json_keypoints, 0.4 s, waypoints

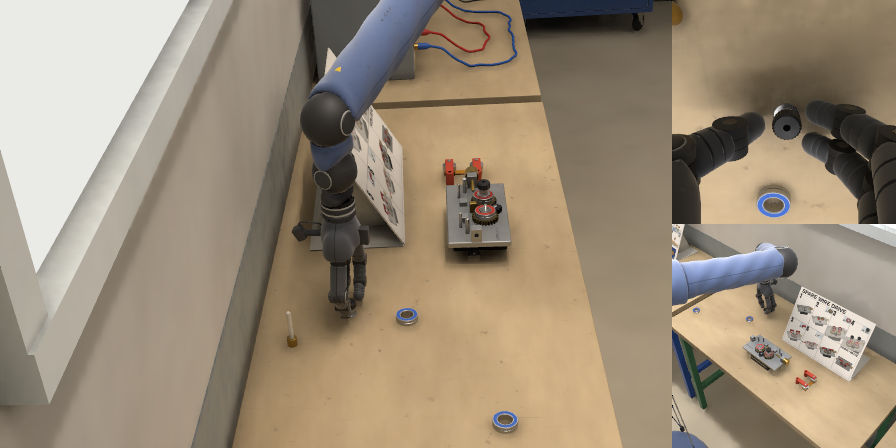R 849 -95 36, 0 1 -100, -24 -97 -1, 32, tips 0 -28 176, 15 27 178, -15 27 178. Base. Camera 829 1416 1124, 2 -85 -52, -100 3 -8
{"arm": {"points": [849.9, -96.1, 155.8, 855.6, -69.3, 36.1, 843.2, -120.0, 35.5], "thumb": [0.0, -27.7, 176.4], "index": [15.2, 27.0, 178.0], "middle": [-15.2, 27.1, 178.1]}, "base": [0.0, 0.0, 0.000]}

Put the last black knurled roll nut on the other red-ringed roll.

{"arm": {"points": [849.9, -95.3, 153.4, 855.7, -69.3, 33.7, 843.7, -118.6, 33.1], "thumb": [0.0, -25.7, 176.3], "index": [15.2, 25.0, 178.0], "middle": [-15.2, 25.1, 178.1]}}
